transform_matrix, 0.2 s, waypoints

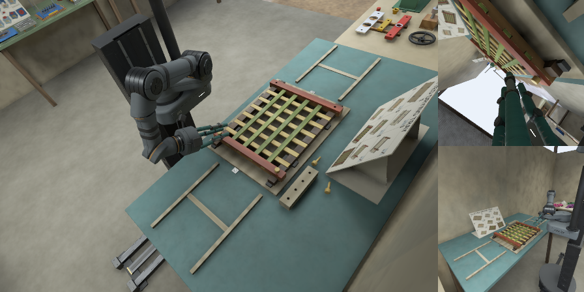R 331 48 97, 16 91 -39, -5 -39 -92, 30. Base. Camera 895 -349 869, -53 33 -78, 70 69 -18
matrix: 0.986 -0.049 0.160 0.331 -0.166 -0.386 0.908 0.048 0.017 -0.921 -0.388 0.097; gripper: 0.030
base: 0.000 0.000 0.000

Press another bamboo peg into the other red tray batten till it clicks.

matrix: 0.967 -0.142 0.210 0.349 -0.253 -0.484 0.838 0.049 -0.017 -0.863 -0.504 0.098
